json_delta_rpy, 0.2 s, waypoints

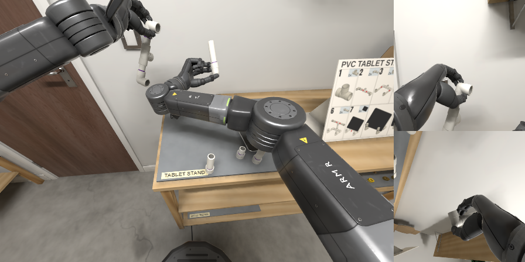R 659 -56 223, 21 -97 12, 96 23 16, 35, tips 15 22 124, 23 72 125, 7 72 125, -10 42 56, -22 41 51. L 683 149 350, 75 -42 -51, -65 -33 -69, 26, tips 16 -26 124, 24 -68 125, 6 -67 125, -10 -43 56, -22 -42 50. Base. Head 0 35. Camera 170 2 409, 71 0 -71, 0 -100 0

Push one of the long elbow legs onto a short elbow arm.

{"right": {"position": {"x": -14.1, "y": 16.3, "z": 26.2}, "rotation": {"roll": -18.1, "pitch": 0.3, "yaw": 3.3}, "grip": 0.22, "thumb": {"thumb_x": 2.8, "thumb_y": 31.3, "thumb_z": -11.1}, "index": {"index_x": -0.9, "index_y": -17.1, "index_z": -4.7}, "middle": {"middle_x": -1.4, "middle_y": -16.5, "middle_z": -6.2}, "ring": {"ring_x": 0.7, "ring_y": -0.6, "ring_z": 0.5}, "little": {"little_x": 0.4, "little_y": 0.0, "little_z": -0.1}}, "left": {"position": {"x": -3.2, "y": -5.9, "z": -1.7}, "rotation": {"roll": 0.2, "pitch": -0.1, "yaw": 0.4}, "grip": 0.11, "thumb": {"thumb_x": 2.6, "thumb_y": -21.9, "thumb_z": -7.0}, "index": {"index_x": -1.5, "index_y": 11.5, "index_z": -3.2}, "middle": {"middle_x": 0.2, "middle_y": 7.8, "middle_z": -2.9}, "ring": {"ring_x": -0.1, "ring_y": -0.3, "ring_z": -0.2}, "little": {"little_x": 0.7, "little_y": 0.8, "little_z": 0.7}}, "head": {"pan": -0.2, "tilt": 0.1}}
